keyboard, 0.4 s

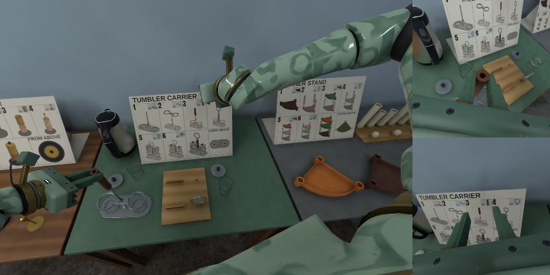R 13 321 479, -28 55 78, 94 0 33, 40. L -310 434 244, 43 57 70, 85 0 -53, 19. Base. Camera 1463, 0 75 66, 100 0 0

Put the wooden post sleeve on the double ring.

L> f8 w1 l1 x19
